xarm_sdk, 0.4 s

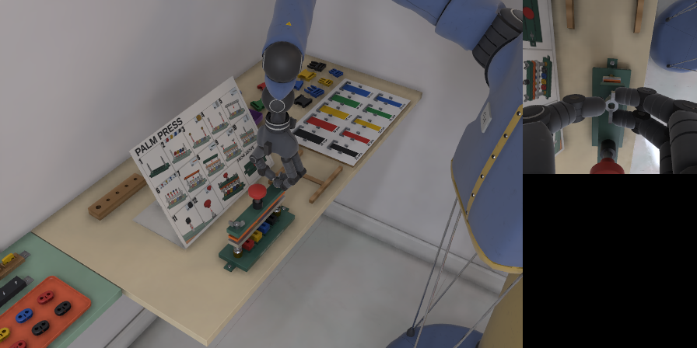R 606 -152 138, 0 -2 -100, -84 54 -1, 7, tips 0 -16 158, 15 13 160, -15 13 160. Camera 604 997 1156, 3 -76 -65, -100 -3 0
arm.set_servo_cartesian([605.6, -152.2, 137.7, -179.5, -0.8, -122.8])
arm.set_gripper_position(39)
arm.move_thumb(0.0, -16.5, 158.3)
arm.move_index(15.2, 13.4, 159.7)
arm.move_middle(-15.2, 12.6, 159.8)

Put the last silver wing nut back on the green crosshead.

arm.set_servo_cartesian([605.7, -151.6, 129.5, -179.4, -0.9, -122.8])
arm.set_gripper_position(0)
arm.move_thumb(0.0, -14.4, 156.8)
arm.move_index(15.2, 11.2, 158.8)
arm.move_middle(-15.2, 10.6, 158.9)
